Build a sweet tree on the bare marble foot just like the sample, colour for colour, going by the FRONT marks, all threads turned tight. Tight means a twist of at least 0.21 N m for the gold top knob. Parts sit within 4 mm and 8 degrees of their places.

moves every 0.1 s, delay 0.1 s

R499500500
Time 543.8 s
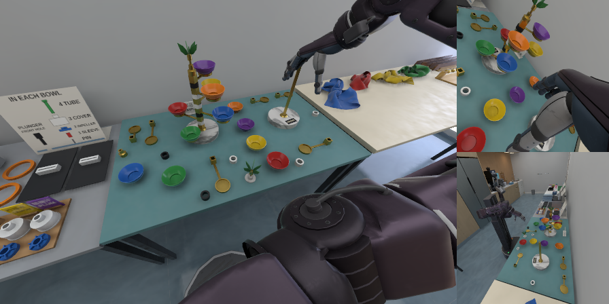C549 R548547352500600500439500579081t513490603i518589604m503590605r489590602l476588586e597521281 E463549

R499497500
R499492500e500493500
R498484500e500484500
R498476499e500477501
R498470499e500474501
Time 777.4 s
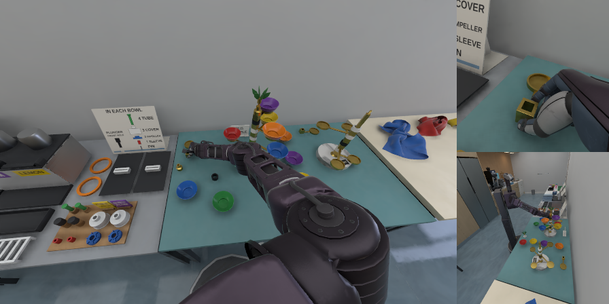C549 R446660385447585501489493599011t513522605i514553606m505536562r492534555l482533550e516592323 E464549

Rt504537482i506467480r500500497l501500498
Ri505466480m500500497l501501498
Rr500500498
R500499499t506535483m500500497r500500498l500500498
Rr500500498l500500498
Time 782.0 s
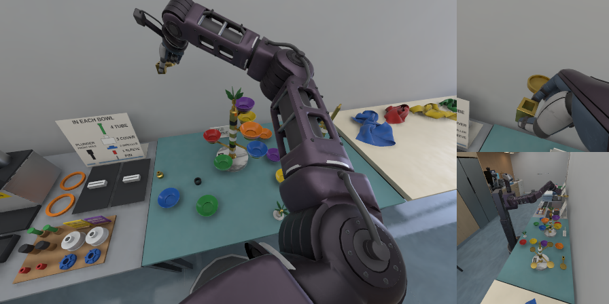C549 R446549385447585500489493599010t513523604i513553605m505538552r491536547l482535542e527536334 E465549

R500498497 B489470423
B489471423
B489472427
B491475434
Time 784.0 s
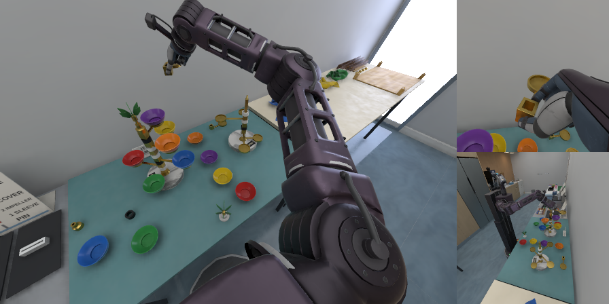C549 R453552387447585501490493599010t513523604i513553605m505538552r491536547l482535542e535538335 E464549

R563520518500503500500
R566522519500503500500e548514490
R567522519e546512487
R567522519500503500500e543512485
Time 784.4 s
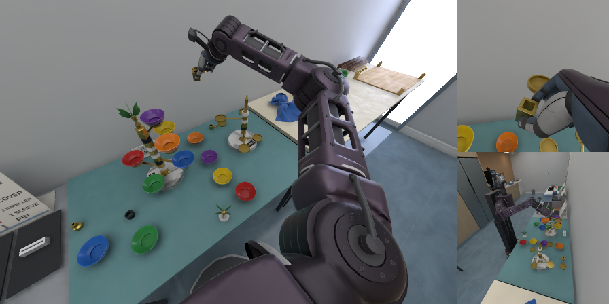C550 R478561396447584503494493600010t513523604i513553605m505538552r491536547l482535542e556544331 E464549

R567522519501503500500e538513485
R568522520501503500500e535511483
R567523520500503499500
R566522520500503500500
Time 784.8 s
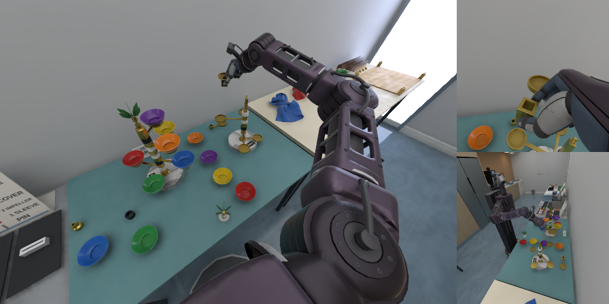C549 R500569403447584505497493600010t513523604i513553605m505538552r491536547l482535542e566548327 E464549

R562523518500503500500
R552521515501503500500t502535483i507465479
R539519512
R523514507
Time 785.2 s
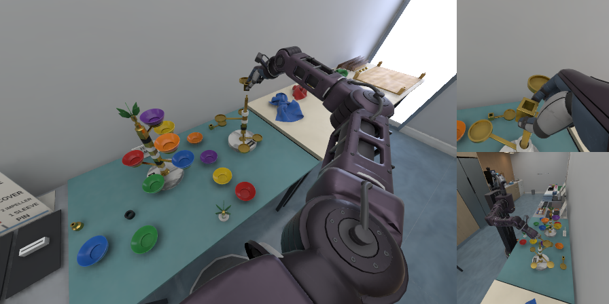C550 R522577410447584506501493600010t513523604i513553606m505538552r491536547l482535542e573551323 E464549

R511510503500501499500
R503504500
R500501499
hold
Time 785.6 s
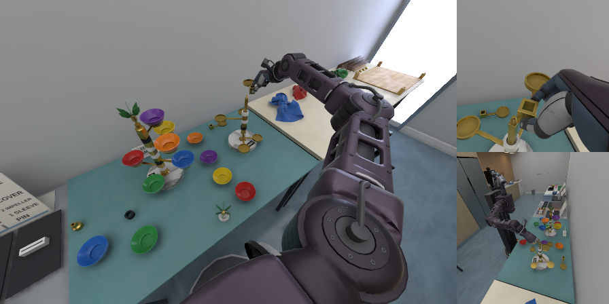C550 R526581411447585507502493600009t511523604i513553606m505538552r491536547l482535542e574552322 E464549

hold
hold
Rt508535483
hold
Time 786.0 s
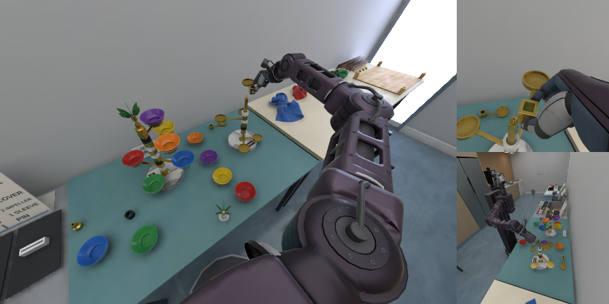C550 R526581412447585507502493600009t509524604i514553606m505538552r491536547l482535542e574552322 E464549

R499498498
hold
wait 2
R496499499501500501500
R492501499501500502500
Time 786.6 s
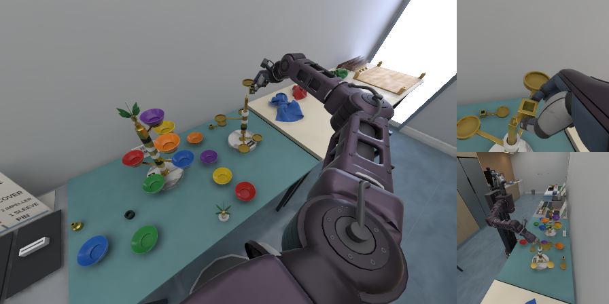C549 R526581412447585507502493600009t511524604i514553606m505538552r491536547l482535542e574552323 E464549

R488504499502500503500
R487506499502501503500
R490507499t508535483i507465480
R494508498501501502500
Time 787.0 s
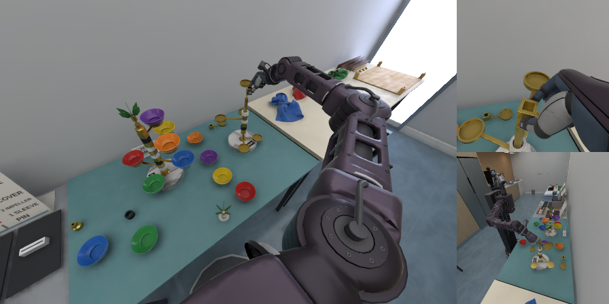C550 R523583412445583508502492600009t511523604i514553606m505538552r491536547l482535542e573553323 E464549

R497508498501500501500
R499505498
R500502498
hold
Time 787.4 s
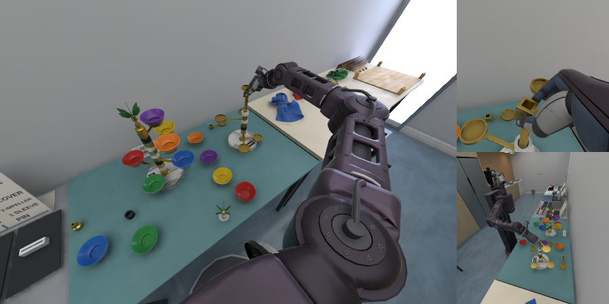C550 R521586412444582509503491600009t517523604i513553606m505538552r491536547l482535542e573554323 E464549

Rt500535483
hold
hold
R499500499
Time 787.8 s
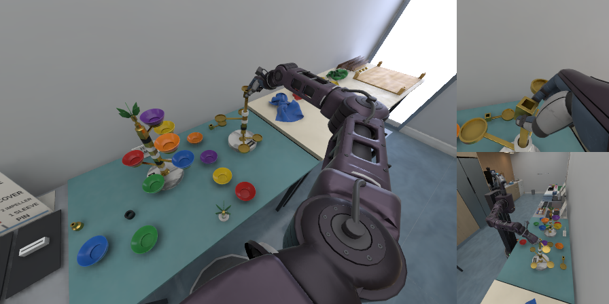C549 R521586412444582509503491600009t517523604i513553606m505538552r491536547l482535542e573554323 E464549

R499502499500500499500
R499504498
R499505498
R500505498t499535483i508465479
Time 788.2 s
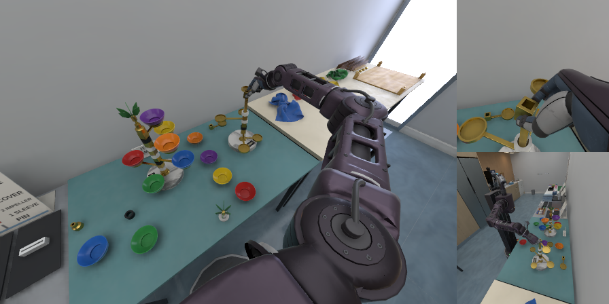C549 R521587412444583509503491600009t517523604i513553606m505538552r491536547l482535542e573554323 E464549

R500505499
R500505499
R499504498
hold
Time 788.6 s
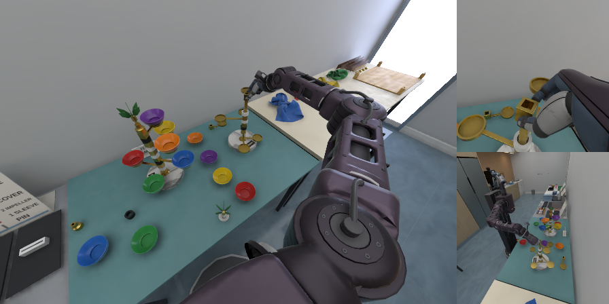C549 R521590412444582509503491600009t514524604i513553606m505538552r491536547l482535542e573555323 E464549

R499499499
hold
R499495499
hold
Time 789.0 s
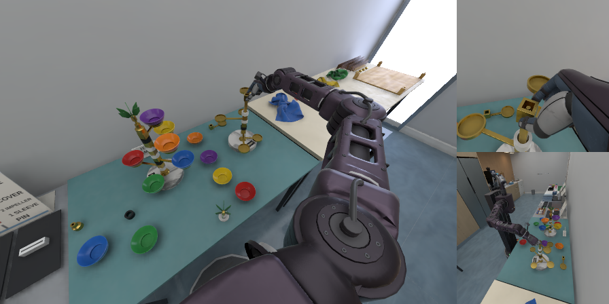C550 R521590412444583509503491600009t512524604i513553606m505538552r491536547l482535542e573555323 E464549

hold
hold
R499499498
R499500498
R499501498501501500500
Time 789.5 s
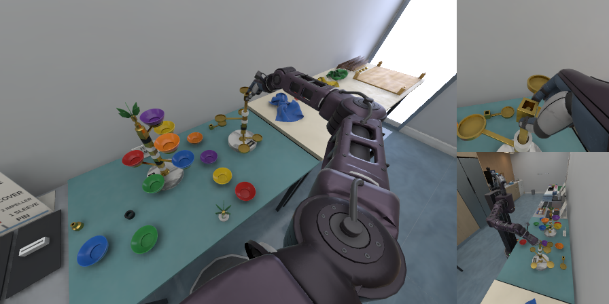C549 R521590412444583509503491600009t512524604i513553606m505538552r491536547l482535542e573555323 E464549

hold
hold
R499499498
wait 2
R499502498
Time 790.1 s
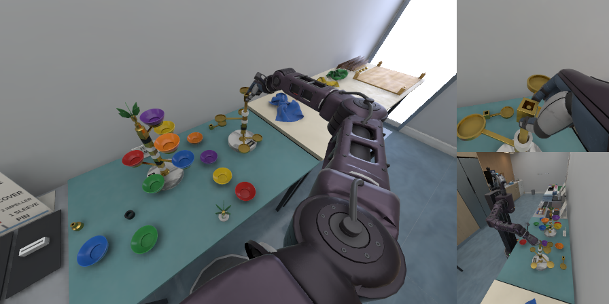C550 R521590412444583510504491600009t512524604i513553606m505538552r491536547l482535542e573555323 E464549

R499508498500499500500
R499519498
R499528499
R499531498
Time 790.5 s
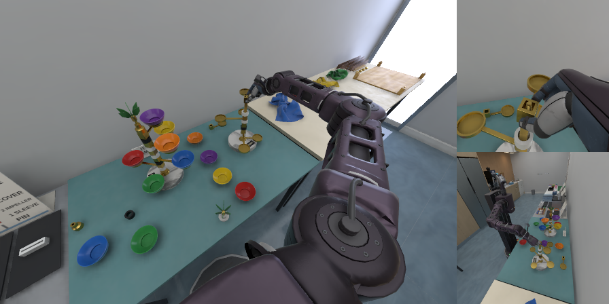C549 R521594412444583509503491600009t512524604i513554606m505538552r491536547l482535542e573556323 E464549

R499527498
R499519498
R499511498
R499504498
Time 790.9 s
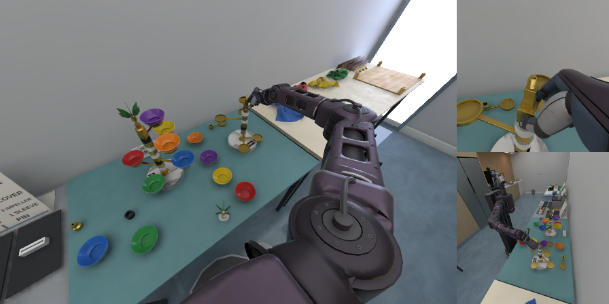C550 R521604412444583509503491600009t512524604i513554606m505538552r491536547l482535542e572560323 E464549

hold
hold
Rt502523492i505474489
Rt500506499i501494499
Rt500499500i500501500
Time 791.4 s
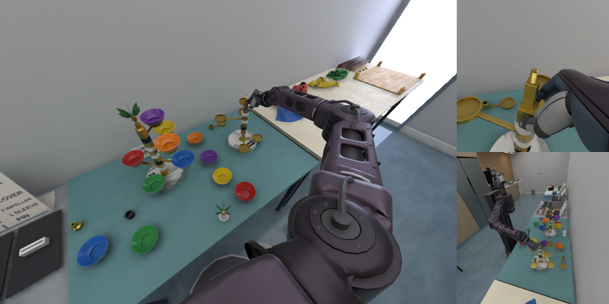C549 R521605412444582509503491600010t512523604i513554606m505538552r491536547l482535542e572560323 E464549

Rt500497500i500503500
Rt500494499i500505499m500500501r500500501l500500501
Rt500485500i500515499m500499504r500499504l500499503
Rt500488500i500513499m500500505r500499503l501498505
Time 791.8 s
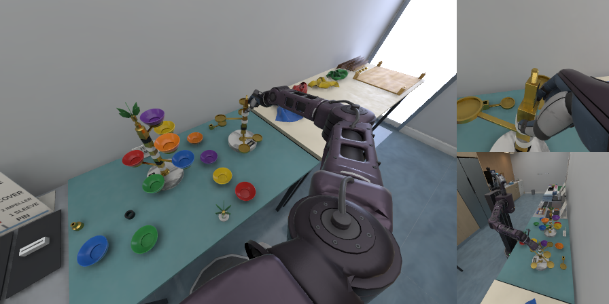C549 R521605412444583509503491600017t512519604i512559606m505537553r491536548l481535543e572560324 E464549

Rt500494500i500507500m500500505r500499505l500499503
Rm500500505r500500503l501498503
Rt501500500i500499500m500500504r500500503l501499502
Rt501500500m500500503l501499502
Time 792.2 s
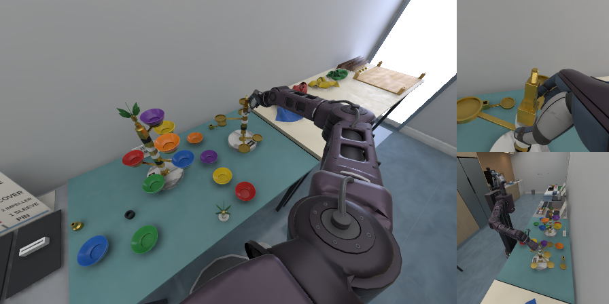C549 R521605412444583509503491600031t512510604i512569605m505537560r491535553l482533548e572560324 E464549

R499499499m500500502
Rr500500501l500500501
hold
R500498499r500499501
R504496499
R509491499
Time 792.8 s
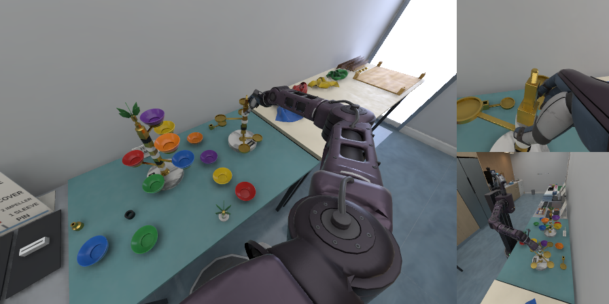C549 R521605412444583509503491600031t513510604i512569605m505537562r491534555l482532550e572560324 E464549

R516486498
R520478498
R521469497
R516459495
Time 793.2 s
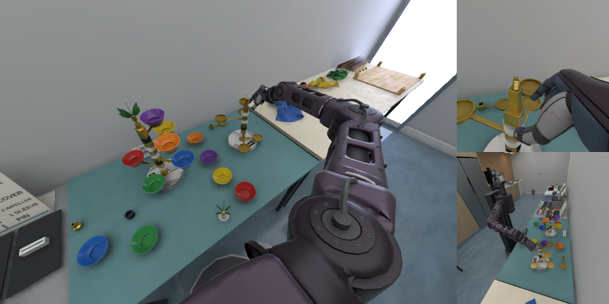C549 R528600412444582509503491600031t513510604i512569605m505537562r491534555l482532550e574559322 E464549

R505448491
R494440488499499500500
R486433486
R481431485
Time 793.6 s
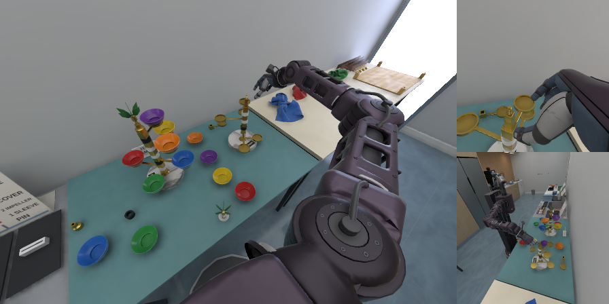C549 R529580409444583509503491600031t513510604i512569605m505537562r491534555l482532550e578554319 E464549

R477432483
R473439480499499500500e490483507
R466451475e492484505
R458464470499498499500
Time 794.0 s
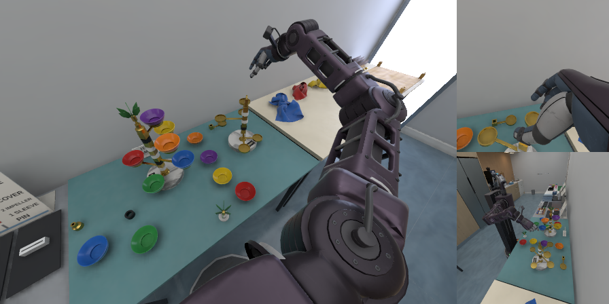C549 R521556402444583508502492600031t513510604i512569605m505537562r491534555l482532550e577549321 E464549

R449479464
R443490459499498499500
R440497456499498500500
R438499455498498500500
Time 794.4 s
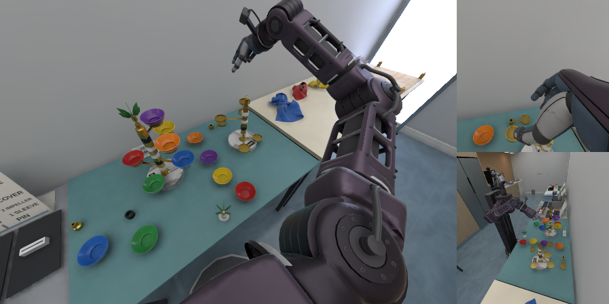C549 R502549389445583506500493600031t513510604i512569605m505537562r491534555l482532550e573545323 E464549

R437499455498498500500
R439500456e473487513
R445500460499498500500e476479509
R454499466499498500500e478475506
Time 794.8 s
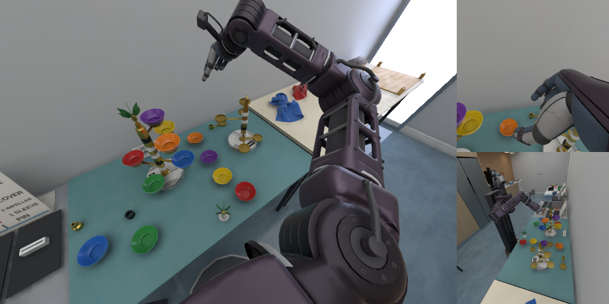C549 R480549373445584504499495600031t513510604i512569605m505537562r491534555l482532550e565543328 E464549

R466499474499498500500e484479503
R478499483e490485501
R490500491
hold
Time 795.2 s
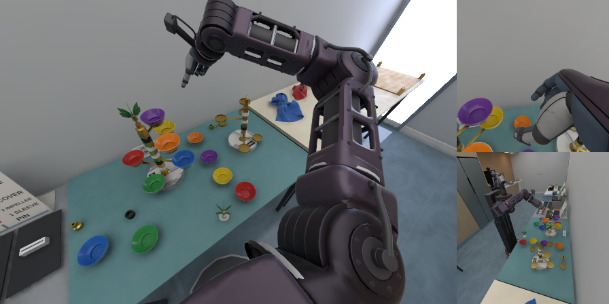C549 R468549364445584502497496600031t513510604i512569605m505537562r491534555l482532550e558535329 E464549

hold
hold
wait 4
B498500500
B488501500
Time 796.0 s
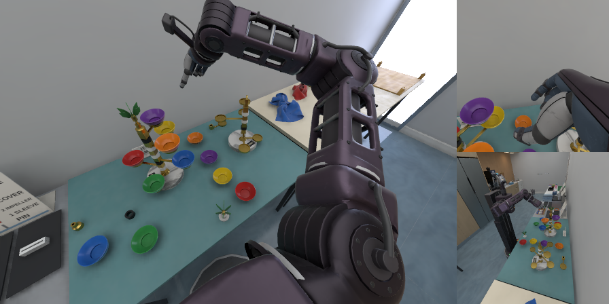C549 R468549364445584502497496600031t513510604i512569605m505537562r491534555l482532550e557534329 E464549

R500499499 B475502499
B467503499
B470503499
B483502500
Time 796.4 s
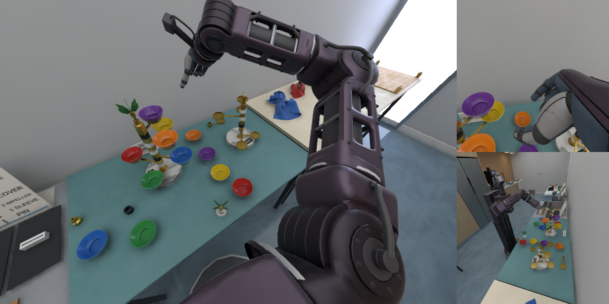C549 R468549364445583502497496600031t513510604i512569605m505537562r491534555l482532550e558534328 E465549

hold
hold
hold
hold
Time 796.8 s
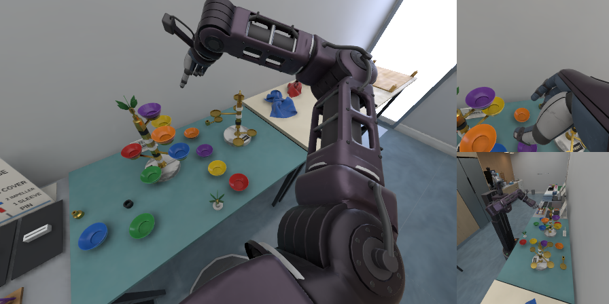C549 R468549365445584502497496600031t513510604i512569605m505537562r491534555l482532550e557534329 E464549

hold
hold
hold
hold
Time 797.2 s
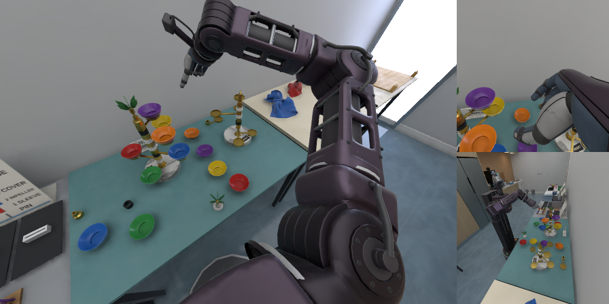C549 R468549364445584502497496600031t513510604i512569605m505537562r491534555l482532550e557534330 E464549

Ri500501500
Rt500496501i502505501m499500508
Rt500489501i504512501m499510527
Rt500484499i506517499m499534539
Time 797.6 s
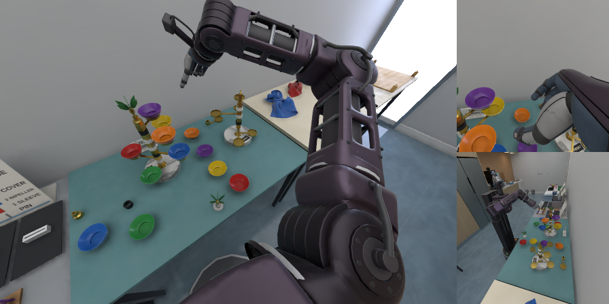C549 R468549364445584502497496600032t513509604i513571606m505536564r491534555l482532550e557534329 E464549

Rt500485498i505512499m501546531
Ri504508498m501541514
Rm501523502
hold
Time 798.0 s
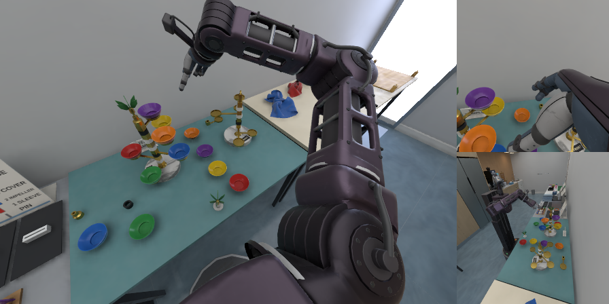C549 R468549364445584502497496600080t513491603i519588605m505580605r491534555l482532550e557534329 E464549

hold
Rm500501500
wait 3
R494499494t500513501i500493500m500491500e497495500
R486499489t500516501i500490500m500487500e492489500
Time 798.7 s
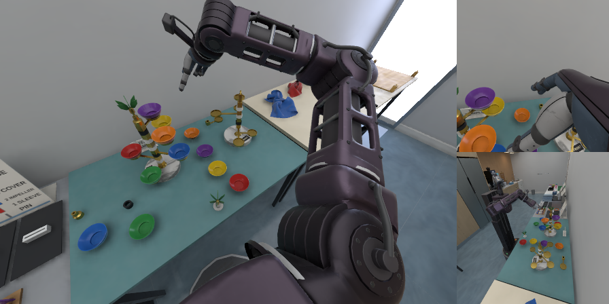C549 R468549364445584502497496600081t513490603i520586605m505589605r491534555l482532550e557534329 E464549

R473499480500499500500i500490500m500487501e482482501
R462499472i500498499m500494500e473476501
R452499464499498499500i500497500m500495500e462470500
R445500459i500497500e453463496
